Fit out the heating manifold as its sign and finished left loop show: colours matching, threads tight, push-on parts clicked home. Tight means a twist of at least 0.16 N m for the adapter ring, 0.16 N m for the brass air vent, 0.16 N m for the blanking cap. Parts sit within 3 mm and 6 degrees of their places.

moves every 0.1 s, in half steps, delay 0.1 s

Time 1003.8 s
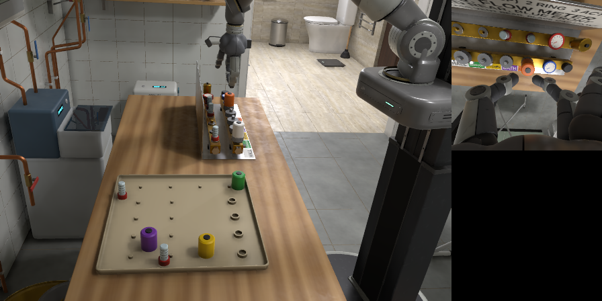C528 R512624622499600504482496598027t500472674i530622659m500522675r470619662e555503549

R509456405501474496500i500503497
R512474394501474498500i500503497e538454432
R511486390501474498500i500505496r500507494
R511492390501474496500i500503497
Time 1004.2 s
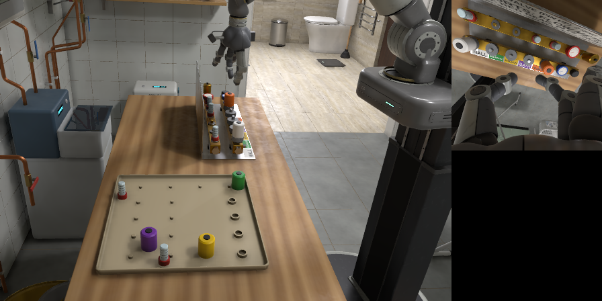C528 R514615602500600505463495593037t500469676i530617663m500529678r470618663e564491536

R511498390501474496500r500505496
R511500390499474496500i500505496r500503497
R513500390499474498500i500503497
R513502392501474498500
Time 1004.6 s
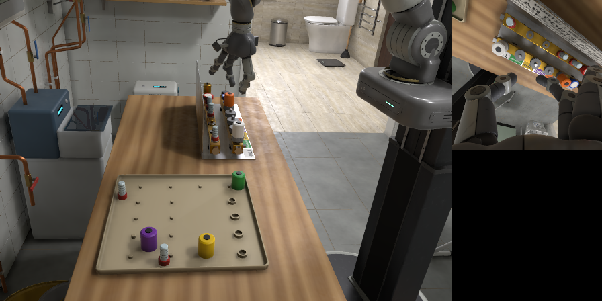C528 R517614577501600506445496583038t500468676i530618662m500530678r470624658e573484524

R511502392501474498500i500505496
R508502389501474498500i500508493
R506502389501474498500i500509492
R505504390501474498500i500505496
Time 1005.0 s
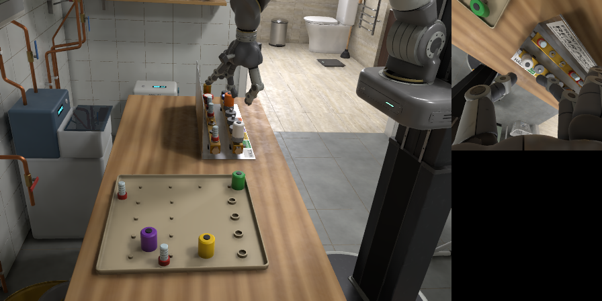C528 R519615553500600508429495570038t500468676i530621661m500530678r470625657e582479514

R497504392501474498500i500504496e520502456
R492506392499476498500i500502498e516506456
R486510389499474498500
R480512393502474499500
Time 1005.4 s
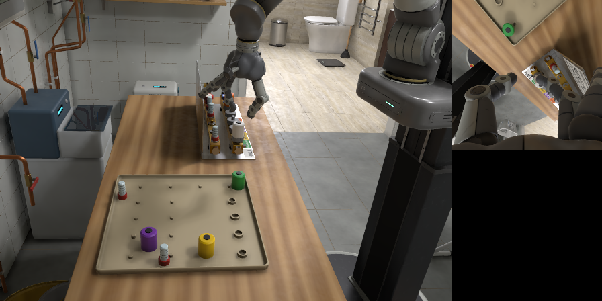C528 R518616529500600509417495555038t500468676i530624657m500530678r470625657e588479505

R477514394502474499500
R470516394502474499500
R465518398502474499500
R461518399500474500500
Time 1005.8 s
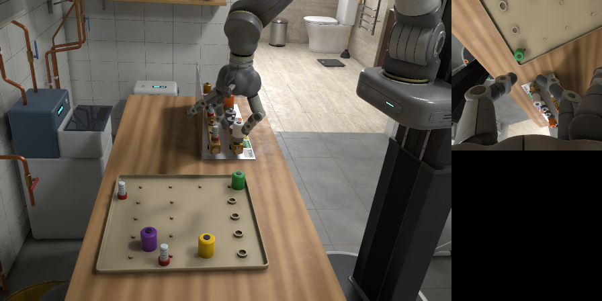C528 R513619506499599511407495537038t500468676i530625657m500530678r470625657e587484495

R458520402500474500500
R454522403500474500500
R454522403501474502500
R454520403501474502500
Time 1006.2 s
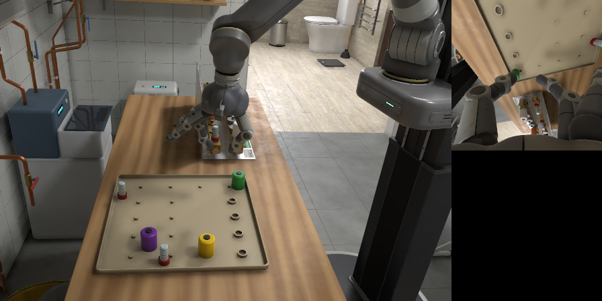C528 R503624484497599512402495518038t500468676i530625657m500530678r470625657e583492486

R454520403502474501500
R452522404502474501500
R452524404501474502500
R453522406501476502500
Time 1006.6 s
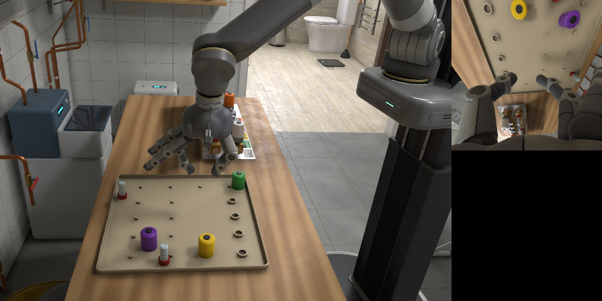C528 R493629462495599513400495498038t500468676i530625657m500530678r470625657e577505477

R455524407501474502500
R455528407501474502500
R456532411501476502500
R458538416499476502500
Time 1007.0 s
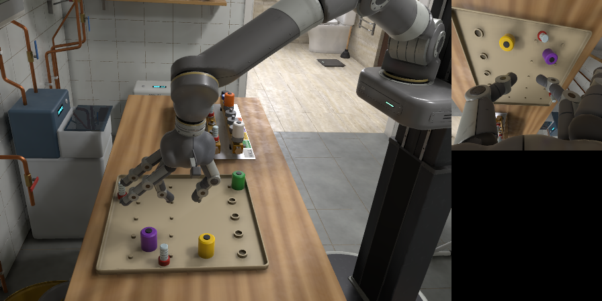C528 R483634441492599514402495479038t500468676i530625657m500530678r470625657e570521471

R465546431499476502500
R471554446501480502500
R481550466501484502500
R492540486499488502500
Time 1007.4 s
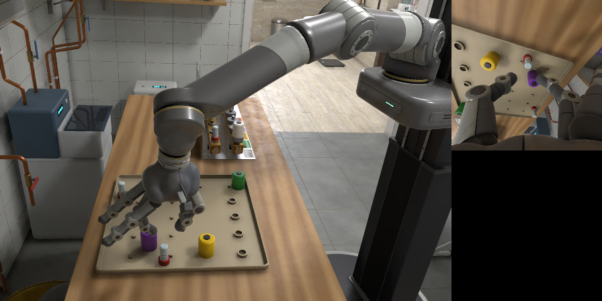C528 R477645427490599513407495463038t500468676i530625657m500530678r470625657e563543468

R498522499
hold
hold
hold
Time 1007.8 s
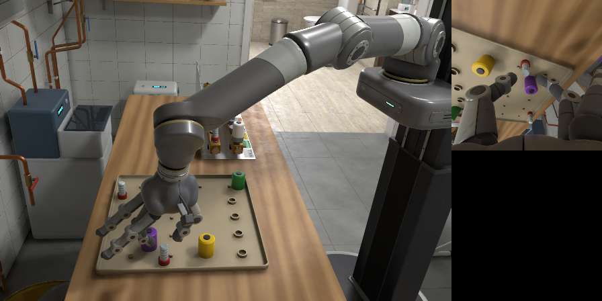C528 R476649426488599512409494460038t500468676i530625657m500530678r470625657e562548468

hold
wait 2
R498498501
hold
hold
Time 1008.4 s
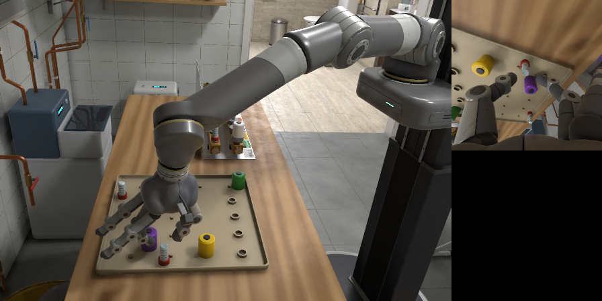C528 R476649426488599512409494460038t500468676i530625657m500530678r470625657e562548468

hold
R501514502t500505500m500495500
R501528504
R501534502t500505500m500495500
R500532500t500505500m500495500
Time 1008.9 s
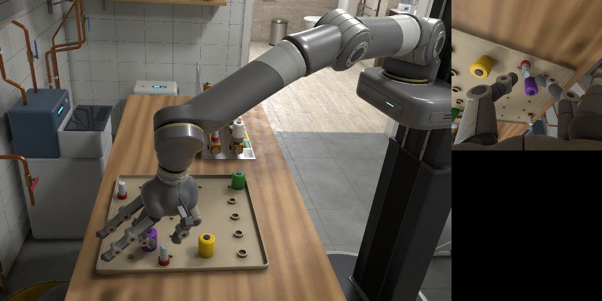C528 R476652426488599512409494460032t500471676i530625657m500526678r470625657e562550468

R500524500t500505500m500495500
R500514500t500505500m500495500
Rt500505500m500495500
Rt500505500m500495500
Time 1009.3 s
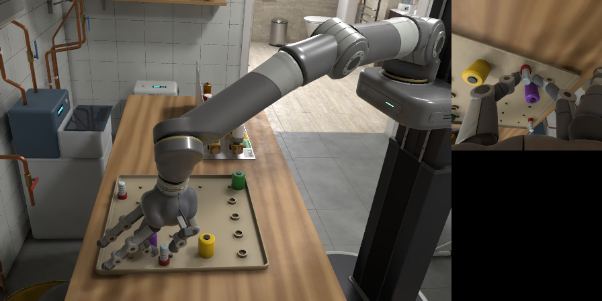C528 R476657426488599512409494460021t500476676i530625657m500521678r470625657e561554468

Rt500505500m500495500
Rt500501500m500499500
Rt500509496i500497503m500486494r500496503
Rt500518492i500493506m500472486r500493506
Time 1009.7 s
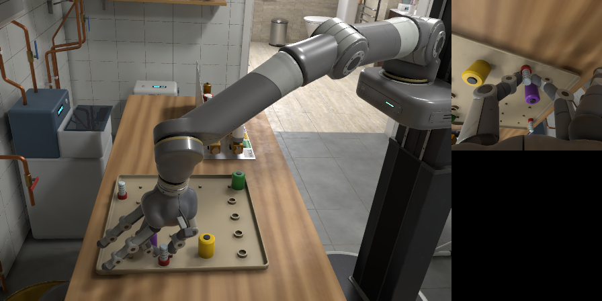C528 R476657426488599512409494460015t500480676i530625657m500518679r470625657e561554468

Rt500524488i500493506m500463479r500493506
Ri500492506r500492506
R500496500t500524489i500492506r500492506
R500488500t500523489i500492506r500492506
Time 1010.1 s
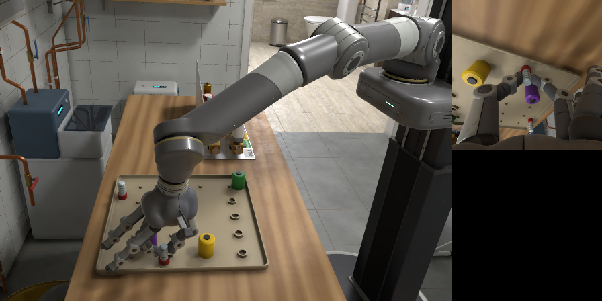C528 R476657426488599512409494460011t500482675i530616664m500516677r470616664e561554468

R501478504500498500500i500492505r500492505
R507464515500490500500i500492505r500492505
R515452529500482500500i500493504r500492505
R525456547500476500500i500492504r500492505e526398503
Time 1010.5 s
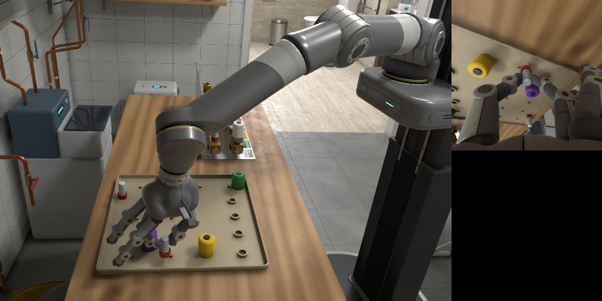C528 R476651428487599511411494455011t500482675i530606671m500516677r470606671e562547468

R531470562500476500500r500492504
R535478573502474499500i500494503r500495502
R540478584501470498500i500494503r500497501
R547478594501468498500r500497501
